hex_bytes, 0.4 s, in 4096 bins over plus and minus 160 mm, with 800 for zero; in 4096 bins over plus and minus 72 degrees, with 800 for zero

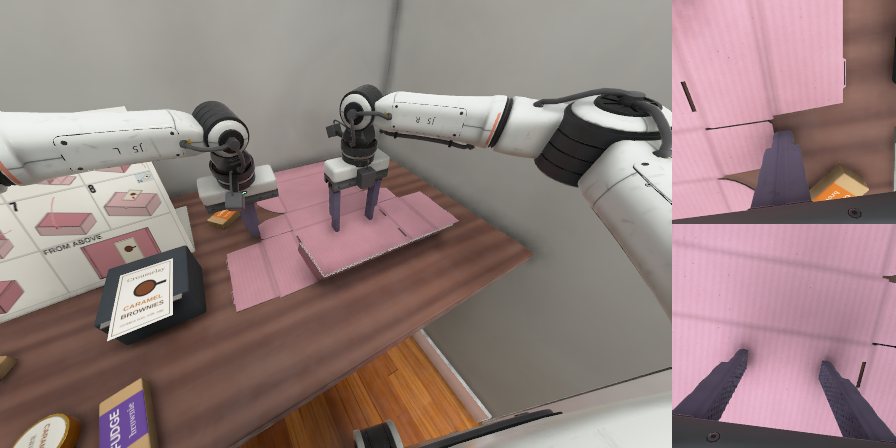R 42 373 419, -1 100 2, 89 0 45, 85. L -193 373 378, -11 98 19, -90 -1 -44, 0. Base. Head -13 43. Camera 388, 0 68 73, 100 0 0

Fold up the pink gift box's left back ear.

8008008008008008005607DA7BA7777FC8037FCFFF800800800800800
